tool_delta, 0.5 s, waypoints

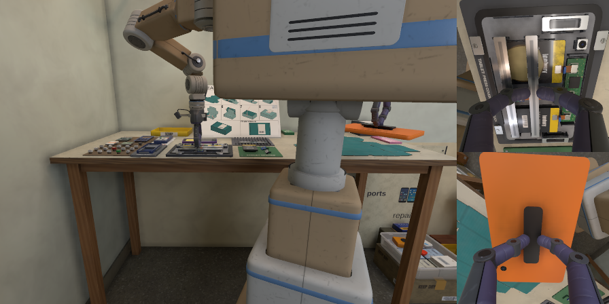R 488 90 753, 0 100 0, -80 0 -60, 10, tips 0 -13 144, 0 14 145. L -118 209 891, 0 100 0, 0 0 100, 7, tips 0 13 131, 0 -11 132. Base. Camera 1029, 0 25 97, 100 -1 0

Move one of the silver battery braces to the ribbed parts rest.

R500500500500500500490t500536475i500451458 L500501490500500500493t500482486i500527477 B500500500
